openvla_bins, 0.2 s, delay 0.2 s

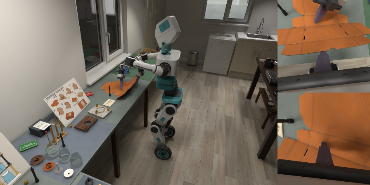R -206 -46 2130, -2 99 12, 28 -11 95, 0. L -22 -116 2020, -24 68 69, 31 -62 72, 0. Base. Camera 1064, 1 -86 -51

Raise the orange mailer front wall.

128 128 128 128 128 128 0 107 113 127 128 128 128 1 128 128 128
